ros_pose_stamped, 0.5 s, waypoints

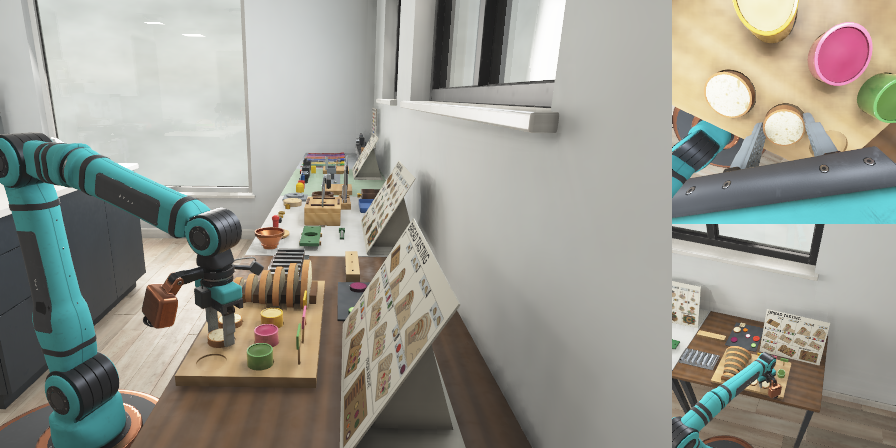R 394 -323 37, 0 0 -100, 40 -92 0, 53. Base. Camera 318 -1196 520, 34 90 -27, 94 -35 1
pose: {position: {x: 0.3941, y: -0.3229, z: 0.0372}, orientation: {x: 0.979, y: 0.205, z: -0.001, w: 0.000}}
gripper: {position: 0.0528}
base: {forward: 0.0000, left: 0.0000, turn_left: 0.000}

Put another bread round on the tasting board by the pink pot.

pose: {position: {x: 0.3945, y: -0.3229, z: 0.0360}, orientation: {x: 0.979, y: 0.202, z: 0.001, w: 0.002}}
gripper: {position: 0.0698}
base: {forward: 0.0001, left: 0.0003, turn_left: 0.000}
